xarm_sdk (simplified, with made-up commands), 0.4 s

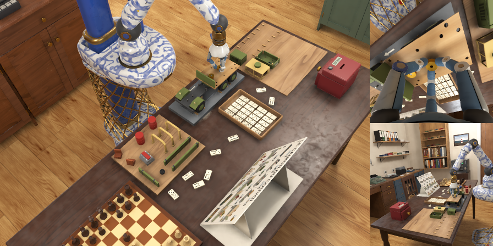R 392 220 116, 2 0 -100, 89 46 1, 19, tips 0 -17 146, 15 8 146, -16 9 146. Base. Camera 1156 -804 1398, -42 42 -80, 76 65 -6
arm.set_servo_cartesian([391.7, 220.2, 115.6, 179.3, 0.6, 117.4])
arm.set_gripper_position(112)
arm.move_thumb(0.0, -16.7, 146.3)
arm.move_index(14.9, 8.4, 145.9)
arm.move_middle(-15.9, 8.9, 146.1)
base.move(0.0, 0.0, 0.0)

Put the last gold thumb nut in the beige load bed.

arm.set_servo_cartesian([391.4, 220.5, 111.8, 179.3, 0.6, 117.5])
arm.set_gripper_position(123)
arm.move_thumb(0.0, -17.7, 146.3)
arm.move_index(16.0, 9.3, 145.8)
arm.move_middle(-17.1, 9.0, 146.2)
